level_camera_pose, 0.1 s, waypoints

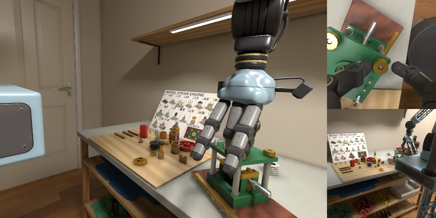R 180 135 344, 0 100 0, -73 0 -69, 31, tips 0 -28 176, 30 125 157, 0 27 178, -30 125 157. Camera 1096, 1 15 99, 100 -5 0
R545534336500600500427500431031t500500500i500500500m500500500r500500500

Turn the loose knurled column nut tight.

R545534336500600499427499432021t500504501m500495500
